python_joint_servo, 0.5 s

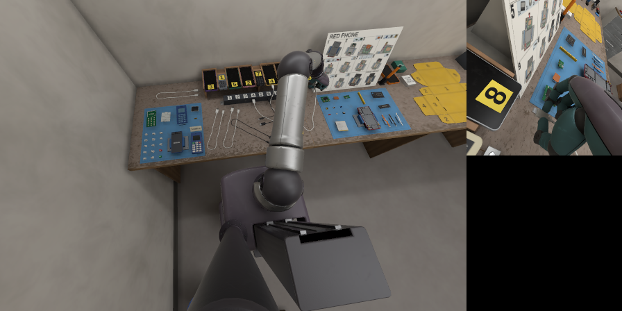R joints 16 74 -32 51 -5 42 73, 632 -420 76, 3 0 -100, 0 -100 0, 2, tips 18 34 106, 19 58 108, 6 45 63, -10 42 56, -22 41 51. Torso joints 734. Base. Camera -1 145 793, 36 -5 -93, -13 -99 0
arm.servo_j([0.280, 1.295, -0.553, 0.883, -0.081, 0.728, 1.266])
arm.gripper.move(0.002)
arm.move_thumb(0.018, 0.034, 0.106)
arm.move_index(0.019, 0.058, 0.108)
arm.move_middle(0.006, 0.045, 0.063)
arm.move_ring(-0.010, 0.042, 0.056)
arm.move_little(-0.022, 0.041, 0.051)
torso.move(0.734)
base.move(0.000, 0.000, 0.000)

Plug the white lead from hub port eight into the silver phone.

arm.servo_j([0.265, 1.324, -0.556, 0.827, -0.078, 0.760, 1.291])
arm.gripper.move(0.000)
arm.move_thumb(0.019, 0.043, 0.102)
arm.move_index(0.020, 0.050, 0.103)
arm.move_ring(-0.011, 0.042, 0.056)
arm.move_little(-0.021, 0.041, 0.051)
